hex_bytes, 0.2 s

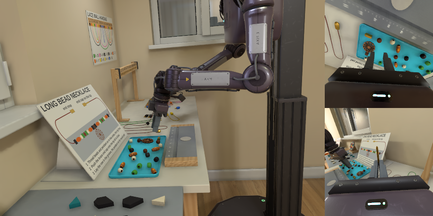R -40 226 1326, -77 0 -64, -64 1 77, 4. L -60 333 1017, -29 95 10, 18 16 -97, 24. Base. Camera 417, -2 24 97, 100 8 0

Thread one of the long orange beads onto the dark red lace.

800800800800800800FFF7C09A48AB6E998E6D8C74800800800
